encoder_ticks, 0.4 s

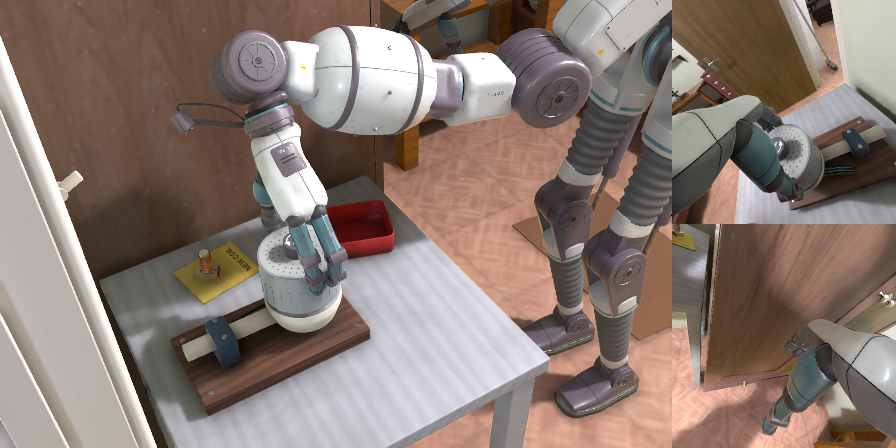R joints -5 33 -29 142 -13 -99 65, 360 -193 884, 0 -1 -100, 89 -47 0, 119, tips 21 -14 152, 30 130 154, 6 130 155. L joints 50 -4 0 67 -43 -115 90, 778 281 951, 0 0 -100, 23 -97 0, 102, tips 22 4 153, 30 -119 155, 6 -119 154. Torso joints 568. Base. Camera 951 1017 1659, -23 -72 -66, -94 35 -6
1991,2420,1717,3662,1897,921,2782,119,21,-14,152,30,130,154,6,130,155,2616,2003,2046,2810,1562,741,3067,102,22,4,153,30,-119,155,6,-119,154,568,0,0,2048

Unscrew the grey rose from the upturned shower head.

1990,2420,1717,3662,1897,921,2783,119,21,-14,152,30,130,154,6,130,155,2616,2005,2044,2815,1563,738,3057,104,21,5,153,30,-120,155,6,-120,154,568,0,0,2048
